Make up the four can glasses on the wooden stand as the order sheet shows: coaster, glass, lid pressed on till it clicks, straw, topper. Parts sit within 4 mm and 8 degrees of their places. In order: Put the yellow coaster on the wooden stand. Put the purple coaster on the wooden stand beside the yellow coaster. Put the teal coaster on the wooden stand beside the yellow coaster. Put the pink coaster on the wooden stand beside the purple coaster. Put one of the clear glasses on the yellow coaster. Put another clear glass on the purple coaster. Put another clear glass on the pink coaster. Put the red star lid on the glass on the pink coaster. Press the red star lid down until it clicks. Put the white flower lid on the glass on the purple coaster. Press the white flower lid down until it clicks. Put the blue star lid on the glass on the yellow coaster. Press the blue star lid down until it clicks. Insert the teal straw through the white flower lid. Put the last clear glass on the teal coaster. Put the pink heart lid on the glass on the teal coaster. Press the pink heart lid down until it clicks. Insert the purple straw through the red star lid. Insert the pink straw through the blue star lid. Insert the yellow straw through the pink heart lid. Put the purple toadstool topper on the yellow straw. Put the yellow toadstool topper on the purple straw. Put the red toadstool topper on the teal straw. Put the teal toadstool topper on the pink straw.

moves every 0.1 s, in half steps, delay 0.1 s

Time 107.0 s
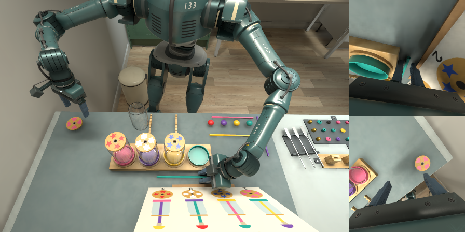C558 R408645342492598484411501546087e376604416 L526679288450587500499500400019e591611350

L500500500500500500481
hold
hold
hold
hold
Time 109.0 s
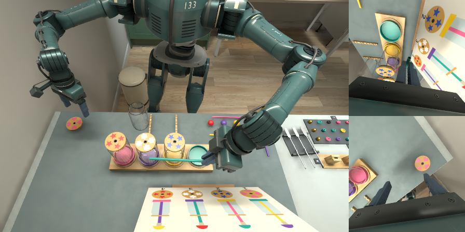C558 R408645342492598484411501546087e376604416 L523632290460592496491491401006e594587349

L500500498
hold
L500496500498502500500
L494478502496504496500
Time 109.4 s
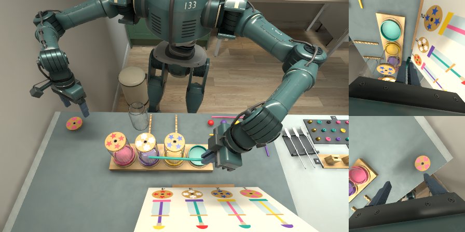C558 R408645342492598484411501546087e376604416 L522631290460592496491491401006e594587349

L488456504494506490500
L478436511487512482500
L470426515481518477500
L466430515479520475500
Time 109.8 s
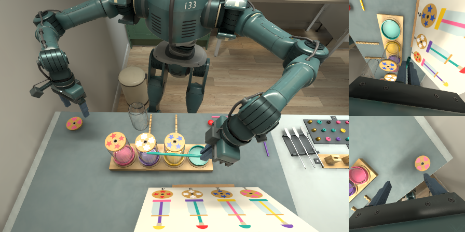C558 R408645342492598484411501546087e376604416 L519621291468594491483485403006e590580348

L466442513481520473500
L466454513481520473500
L466464515479520473500
L466470515479522473500
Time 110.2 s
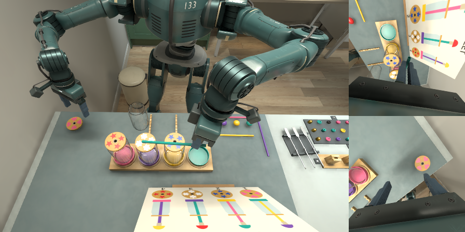C558 R408645342492598484411501546087e376604416 L512609294485597480465476409006e581571346

L466472513479520475500
L464472513479520475500
L464474513479520475500
L464474513481520473500
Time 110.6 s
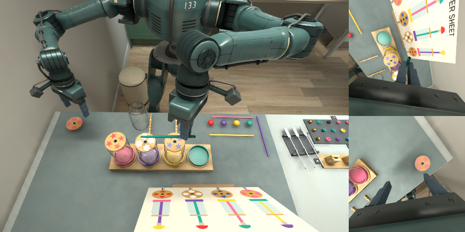C558 R408645342492598484411501546087e376604416 L506604297498595468449472419006e574566346

L464472513481520473500e452464509
L464470513479520473500
L464470513479520475500
L464472513479520475500
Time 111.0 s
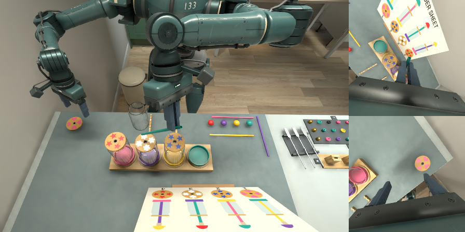C558 R408645342492598484411501546087e376605416 L498598300511588454432473432006e564559348

L464472511479520475500
L462470513479520473500
L462470513481520473500
L462470513481520473500
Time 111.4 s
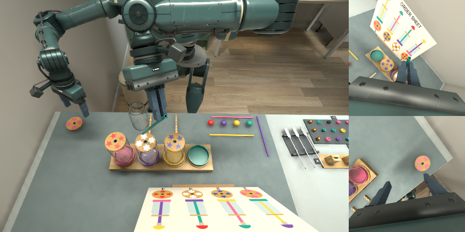C558 R408645342492598484411501546087e376604416 L490592303519577439418478447006e554553350

L462470513479522475500
L462470513479522475500
L460474513479520475500
L464502513481518477500
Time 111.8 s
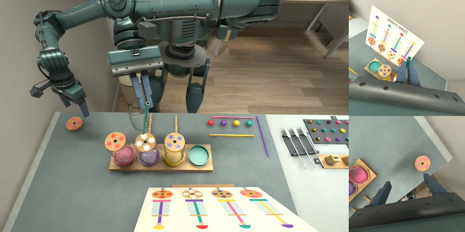C558 R408645342492598484411501546087e376604416 L481585306522560423407490465006e543548355

L468534511483516478500
L480550507490510486500
L492548502
L500532500
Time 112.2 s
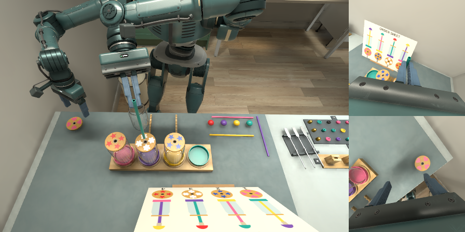C558 R408645342492598484411501546087e376604416 L476590308522549416403499474006e538549356

hold
hold
hold
L500504502
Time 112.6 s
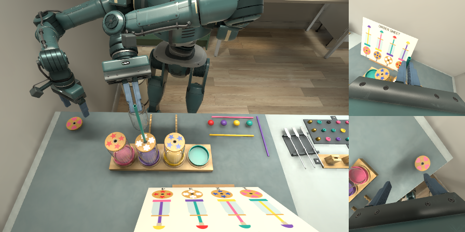C558 R408645342492598484411501546087e376604416 L475594308522549416403499475006e538551355

L500508502
L500516502
L500520500
L500532500
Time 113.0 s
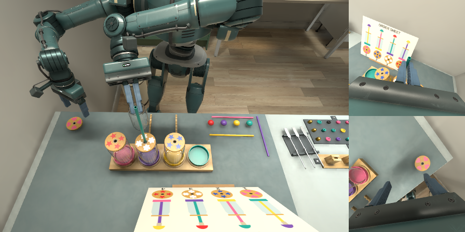C558 R408645342492598484411501546087e376604416 L475597308522549416403499475006e537552354

L500544500
L500562500
L500574500
L498580500
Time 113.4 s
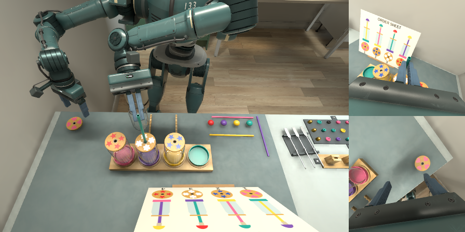C558 R408645342492598484411501546087e376604416 L476607308522549416403499474006e536556353

L498582500
L500576500
L500564500
L500546500
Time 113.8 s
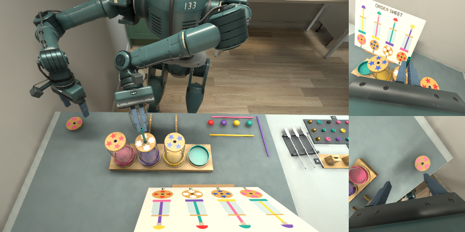C558 R408645342492598484411501546087e376604416 L475625308522549416403499475006e532566350

L500528500
L500514502
hold
hold
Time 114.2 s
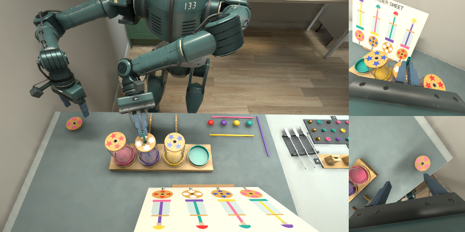C558 R408645342492598484411501546087e376604416 L475629308521549416403499475006e531568349

hold
L500500500502500500515
hold
hold
hold
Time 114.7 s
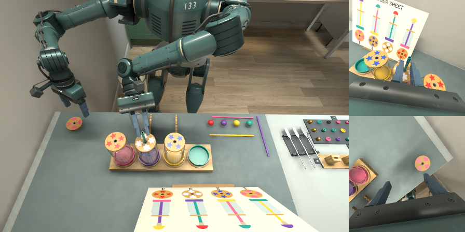C558 R408645342492598484411501546087e376604416 L475629309521550416403499475021e531568349

hold
hold
L500480502
L498464508504500500513
L491472526514500504500
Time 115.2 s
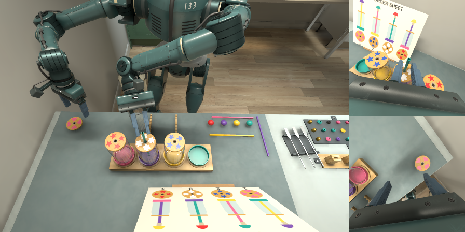C558 R408645342492598484411501546087e376604416 L475626309521550416403499475022e531567349

L483494544524500507521
L480512555528500507500
L480524559530500507515
L480526561530500509500
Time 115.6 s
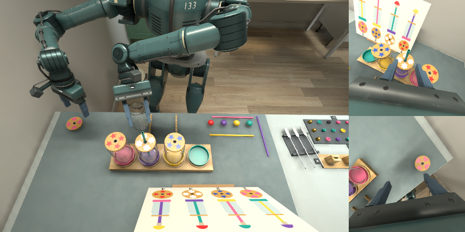C558 R408645342492598484411501546087e376604416 L471627320518567428403499475056e533566349

L480526559530500509515
L480526559530500507500
L480524559530500507516
L480524561530500509500
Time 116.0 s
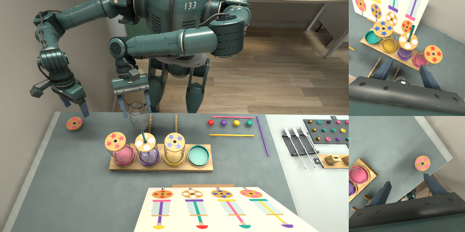C558 R408645342492598484411501546087e376604416 L468631331515581443403499474075e532568349

L480524561530500509515
L482530559528500507500
L481536553526500507500
L489540532518500505500
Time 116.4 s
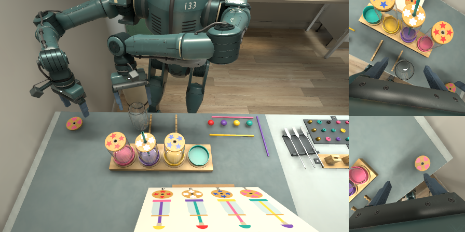C558 R408645342492598484411501546087e376604416 L463638345509593464403499474094e531575347

L496538512
L500524502
hold
L500500500
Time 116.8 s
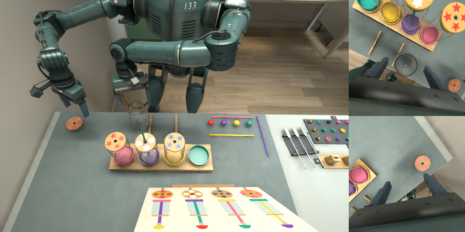C558 R408645342492598484411501546087e376604416 L463643347508594467403499474094e531578347

hold
L500504500
L500520498
L500536498500500500495
L500548498
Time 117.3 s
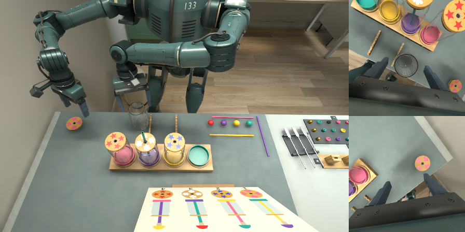C558 R408645342492598484411501546087e376604416 L463646347508594466403499474094e530579346

L498550500500500500492
L500546500
L500538500
L500522500
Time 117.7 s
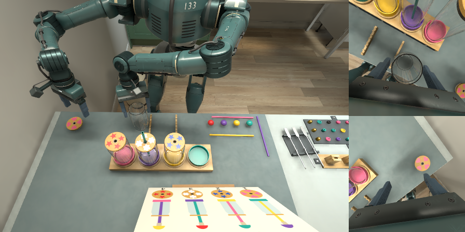C558 R408645342492598484411501546087e376604416 L462656347508594467403499474085e529585346

hold
L500500500
L500500500500500500478
hold
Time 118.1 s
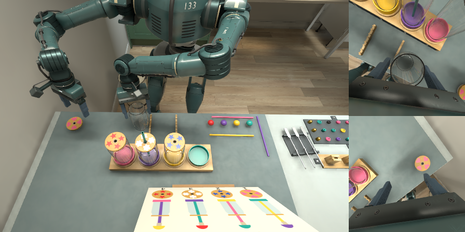C558 R408645342492598484411501546087e376604416 L462658347508594467403499474085e529586346

hold
hold
hold
hold
L500476500
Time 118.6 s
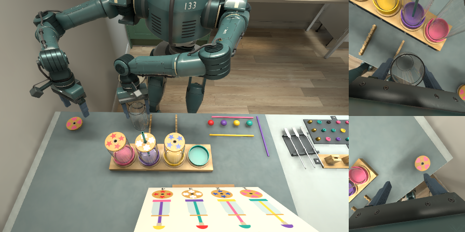C558 R408645342492598484411501546087e376604416 L462658347508594467403499474074e529586346

L500448500
L502418498
L506398498
L512390492500498500500
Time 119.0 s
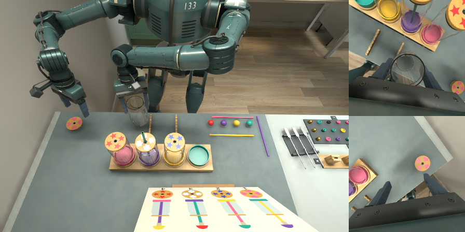C558 R408645342492598484411501546087e376604416 L463643346508594467403499474074e531578346

L522390487500496500500
L533396479500492500500
L545402473500488500500
L559414464500486500500
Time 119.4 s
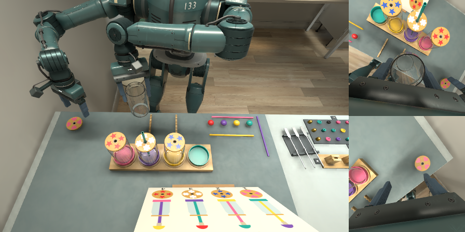C558 R408645342492598484411501546087e376604416 L468623343509594467405499470074e536569347

L569426456500484500500e566454504
L579440450500480500500e572452508
L585450448500480500500e574466506
L590464445500480500500e576486502
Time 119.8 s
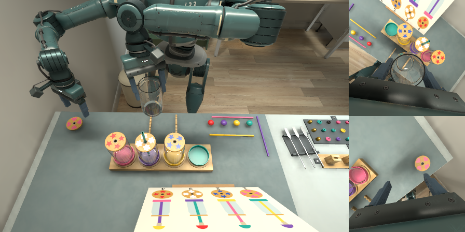C558 R408645342492598484411501546087e376604416 L484608333513594469409499458074e550560347

L594474443500478500500e576494504
L594486443502478500500e572486512
L594496443502478500500e568490514
L592514445500478500500e564508508
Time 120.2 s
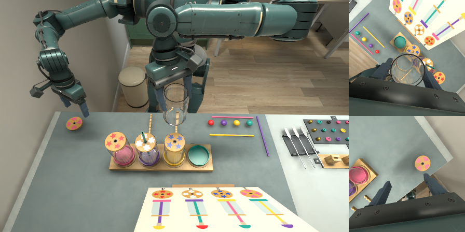C558 R408645342492598484411501546087e376604416 L504604321518594472417499445074e567557349

L587534448500478500500e558524502
L575558454500482500500
L563576462500486498500
L545592473500490498500
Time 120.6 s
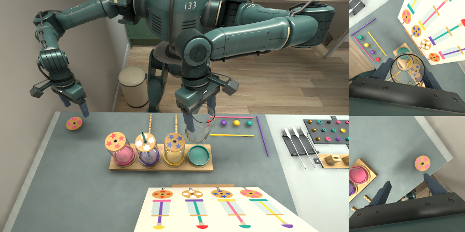C558 R408645342492598484411501546087e376604416 L523615309522594476426499432074e582564349

L528600483500492500500
L514606492
L506602498
L502582500
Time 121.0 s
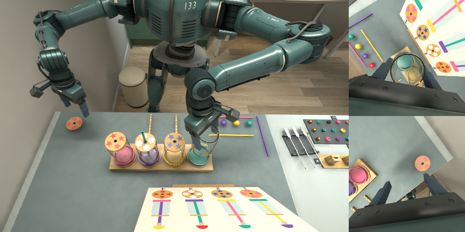C558 R408645342492598484411501546087e376604416 L527635306523595476429499430074e584571347

L500554502
L498526502
hold
hold
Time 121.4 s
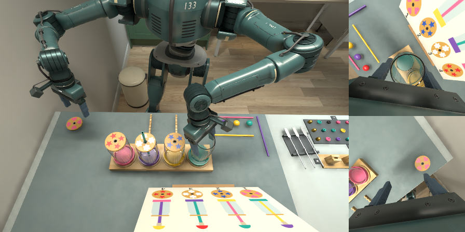C558 R408645342492598484411501546087e376604416 L527646307522595476429499430074e584577346

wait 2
L500502498
L500510498
L500518498
L500520500
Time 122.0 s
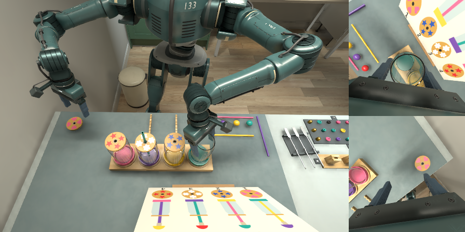C558 R408645342492598484411501546087e376604416 L527647306522595476429499430074e584578346

L500520500
L500518500
L500512500
hold
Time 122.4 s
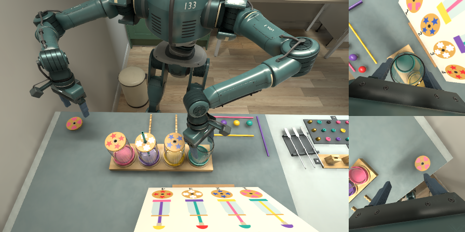C558 R408645342492598484411501546087e376604416 L527651306522595476429499430074e583580345

hold
L500502500500500500512
hold
hold
hold
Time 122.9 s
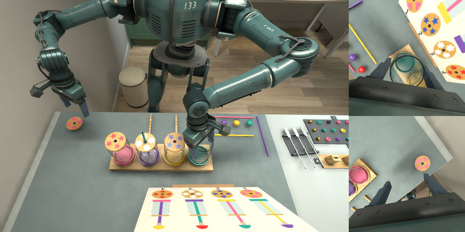C558 R408645342492598484411501546087e376604416 L527652306523594476429499430086e583580345

hold
hold
R492508500498506502500 L500478500
R482518503496514504500 L502454500
R472530505496524504500 L508428500500502500497
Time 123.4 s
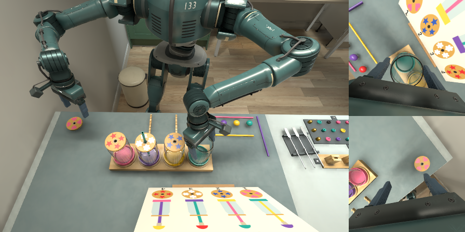C558 R406647342490598483414500551087e376605417 L527647306522594476429499430086e584578345

R464540507494530506500 L516412498502506500493
R460544507492532508500 L528406495502510502500
R458544507492532508500 L544412495504514502490
R460544507492534506500 L564430492504522502500
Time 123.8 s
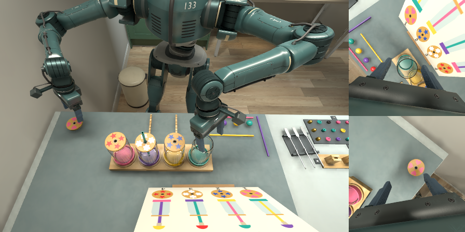C558 R398656343481596481428499569087e375607421 L533628305520595476424500435070e591572350

R460546507492534506500 L580448488506528502489
R462550509492532508500 L592470487506532502500
R464554507492528508500 L596488487506534502488
R478550505496516504500 L596504487506534502500
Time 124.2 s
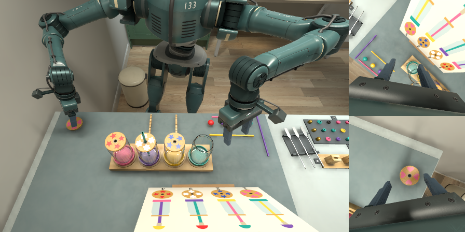C558 R391665345473595481444500583087e375610424 L549621303514596476413501451055e602572357

R492542502498506502500 L598514487506534502488e559522548
R500524500 L598520489508534502500e553522548
R500508500 L598520489506534502489e545524545
L596522489506534502500
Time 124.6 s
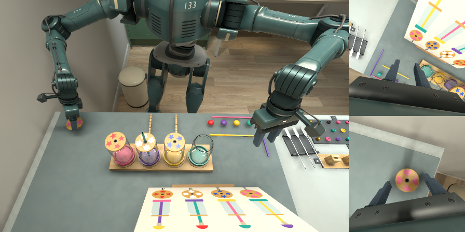C558 R389672345471594481449501586087e375612425 L570623300507597478403501474034e615577367

L590522489506532502494
L570516492506526502500
L548510493504518502500
L524504495500510500500
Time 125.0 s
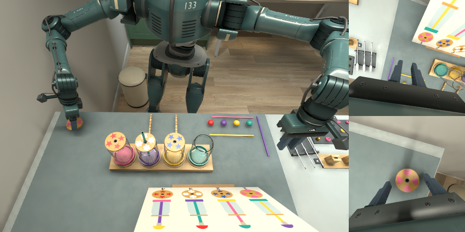C558 R389672345471594481448501586087e375613425 L588628298500598482400500497024e622582375

L508502500
hold
hold
R502516498500500500497
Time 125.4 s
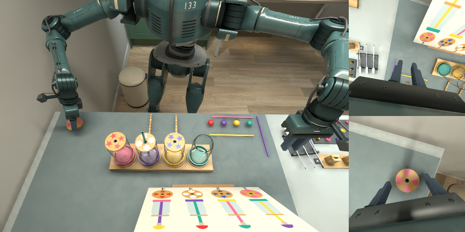C558 R389672345471594481448501586087e375612425 L589628298500598482400500498024e623582375

R502528498
R502530500
R502520500500500500496
R502512500
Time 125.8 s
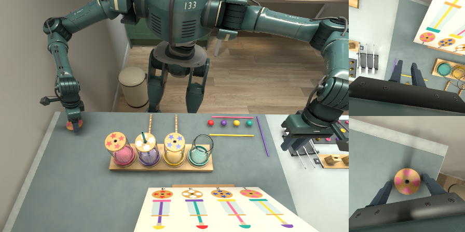C558 R389677345471594482448501586080e376615424 L589628298500598482400500498024e623582375

R500504500
hold
R500498500500500500478
hold
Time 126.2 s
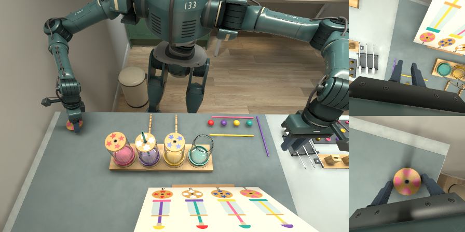C558 R389678345471594482448501586071e376615424 L589628298500598481400500498024e623582375

hold
hold
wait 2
R500476500
R506448500500498500500
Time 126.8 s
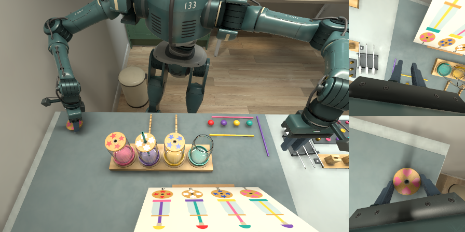C558 R389677345471594482448501586069e376614424 L589628298501598482400500498024e623582375

R524422499500492500500e492470496
R546412501500486500500
R572422500500476500500
R594442499502470500500
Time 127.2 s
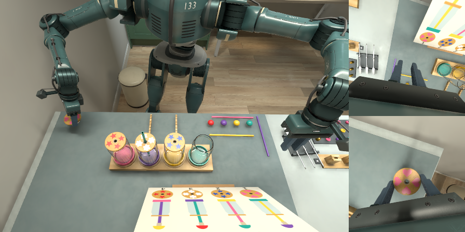C558 R394663345472594479444501583069e375610423 L589628298501598482400500498024e623583375

R606458499502466500500
R612464499500464500500
R612470501500464498500e523500449
R612470499500464498500
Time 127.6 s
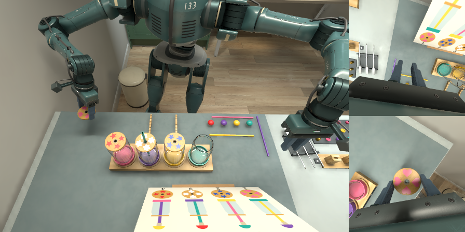C558 R418652345478594473423501564069e379610413 L589628298501598482400500498024e623582375

R612468495500462500500
R612470491500462500500
R614470487500464500500
R611470481500466500500e558490424
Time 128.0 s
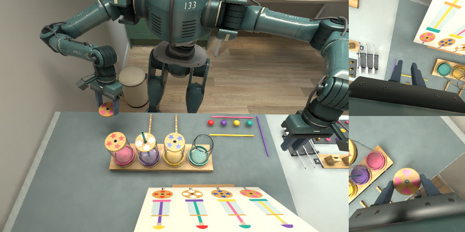C558 R442645344486594468409500540069e388610398 L589628298501598482400500498024e623582375

R609470475500464500500
R609468471500464500500
R609470467500466498500
R607470463500466498500
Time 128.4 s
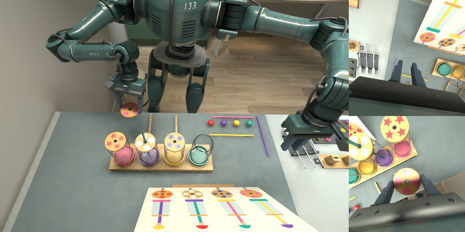C558 R466639339494594465401499515069e403607383 L589628298501598482400500498024e623583375

R603472457500466500500
R603470451500466500500
R601472449498466498500e579472462
R599472447498468498500e579468468
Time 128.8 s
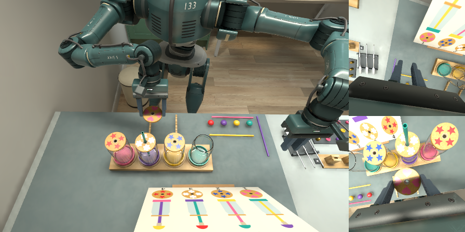C558 R488632329503594466400499490069e421602372 L589628298501598481400500498024e623582375

R598472445498468500500
R600472445498468500500
R600472445498468498500
R596478445500468498500
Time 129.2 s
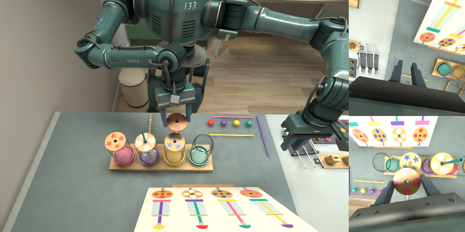C558 R510627318510594467406499467069e441596367 L589628298501598482400500498024e623582375

R587506450498472498500
R575536458498476498500
R543552475498486500500
R516550490
